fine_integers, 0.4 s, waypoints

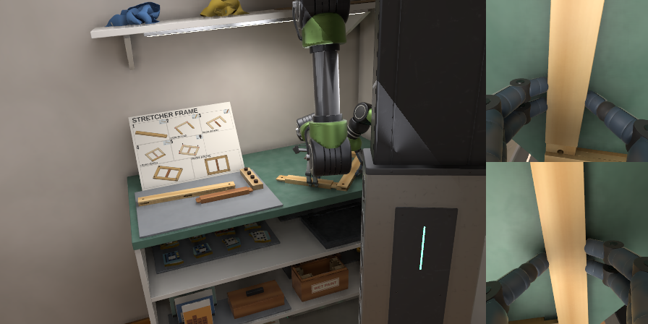R 464 130 20, -2 -7 -100, -27 -96 7, 32, tips 0 -25 145, 12 24 146, -12 24 146. L 381 259 19, -7 2 -100, 96 -26 -7, 32, tips 0 24 144, 12 -25 146, -12 -25 146. Base. Camera -980 188 662, 90 22 -38, 21 -97 -9
46423,12971,1982,30418,-4138,-144,3210,0,-2487,14511,1152,2434,14562,-1151,2431,14563,38145,25868,1879,-24469,-18722,679,3215,0,2445,14417,1151,-2472,14591,-1151,-2488,14565,0,0,0

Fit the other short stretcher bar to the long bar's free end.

46484,12999,1807,30361,-4131,-170,1746,0,-552,13943,1151,603,13923,-1151,739,13975,37716,23817,1808,-24479,-18657,721,1773,0,513,13796,1152,-739,14089,-1152,-751,14067,-8,7,0
